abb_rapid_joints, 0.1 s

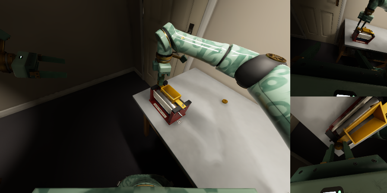R joints 99 17 -84 75 -132 117 103, 574 -80 142, -1 0 -100, -100 -9 1, 29. L joints 68 82 -52 96 -59 64 -79, 538 353 250, 46 -77 -44, -86 -52 0, 110. Torso joints 256. Base. Head 0 50. Camera 178 0 486, 64 0 -77, 0 -100 0
T_ROB_R: MoveAbsJ [99.2,17.1,-83.5,74.8,-132.4,117.4,102.8], vmax, fine, tool0;
T_ROB_R: g_MoveTo 28.7;
T_ROB_L: MoveAbsJ [68.1,82.1,-51.7,96.4,-58.7,64.4,-78.8], vmax, fine, tool0;
T_ROB_L: g_MoveTo 110.0;
Set_torso [256.0];
Set_base [0.0,0.0,0.0];
Set_head [0.1,50.0];

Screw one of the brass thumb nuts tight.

T_ROB_R: MoveAbsJ [97.6,16.8,-80.9,74.8,-136.2,120.4,124.1], vmax, fine, tool0;
T_ROB_R: g_MoveTo 0.0;
T_ROB_L: MoveAbsJ [68.1,82.2,-51.7,96.5,-58.6,64.4,-78.8], vmax, fine, tool0;
Set_base [0.1,0.1,0.0];
Set_head [0.1,49.9];
